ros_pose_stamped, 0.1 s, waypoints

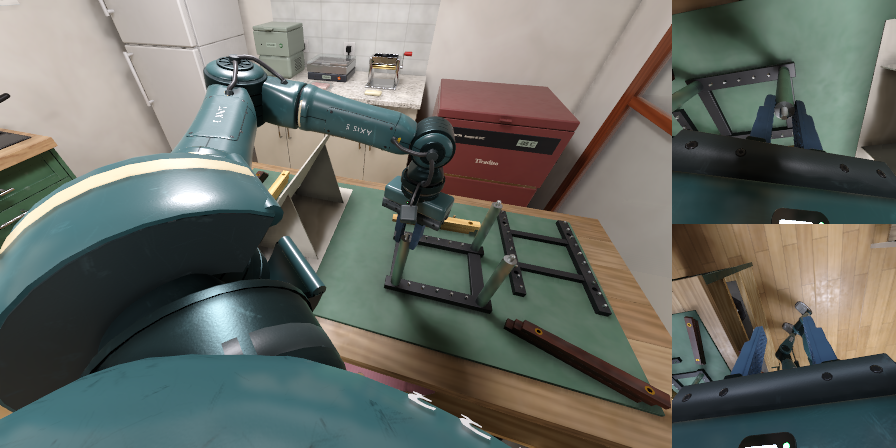R 388 -391 322, 0 1 -100, -73 -68 0, 46. L 398 307 177, 0 0 -100, -32 95 0, 22. Base. Head 57 43. Camera 74 70 567, 40 62 -68, 84 -54 0
right_pose: {position: {x: 0.3877, y: -0.3910, z: 0.3218}, orientation: {x: -0.918, y: 0.397, z: 0.004, w: 0.003}}
right_gripper: {position: 0.0455}
left_pose: {position: {x: 0.3976, y: 0.3072, z: 0.1767}, orientation: {x: -0.161, y: 0.987, z: 0.002, w: 0.002}}
left_gripper: {position: 0.0218}
base: {forward: 0.0000, left: 0.0000, turn_left: 0.000}
head: {pan: 0.999, tilt: 0.750}

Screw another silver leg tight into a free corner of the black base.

right_pose: {position: {x: 0.3877, y: -0.3912, z: 0.3221}, orientation: {x: -0.919, y: 0.395, z: 0.004, w: 0.003}}
left_pose: {position: {x: 0.3973, y: 0.3063, z: 0.1776}, orientation: {x: -0.018, y: 1.000, z: -0.001, w: -0.001}}
left_gripper: {position: 0.0000}
base: {forward: 0.0000, left: -0.0001, turn_left: 0.000}
head: {pan: 0.997, tilt: 0.749}
